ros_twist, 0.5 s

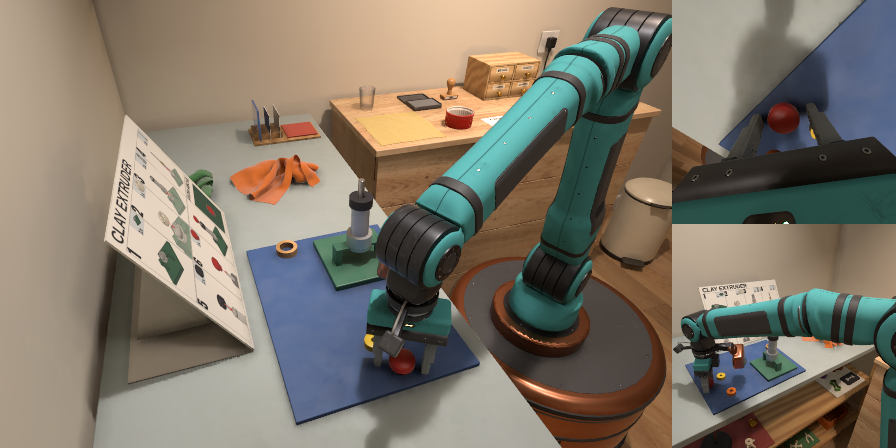R 671 258 29, -1 0 -100, 86 -51 0, 61. Camera 909 615 578, -28 -77 -58, -94 34 1

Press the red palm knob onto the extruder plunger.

twist: {linear: {x: 0.001, y: -0.006, z: 0.020}, angular: {x: 0.00, y: 0.00, z: 0.00}}
gripper: {position: 0.000}
